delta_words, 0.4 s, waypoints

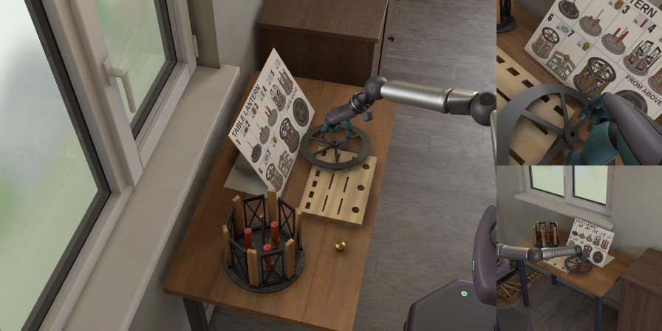R 208 1577 1424, -5 99 -13, -99 -3 11, 37, tips 15 11 125, 15 82 125, 7 44 75, -10 40 66, -21 39 60. Base. Camera 1631, -4 77 64, 100 5 0

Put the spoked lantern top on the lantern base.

R right 1 down 27 near 4 tipaway 0 close 1t500500500i500500500m500500500r500500500l500500500 B500500500
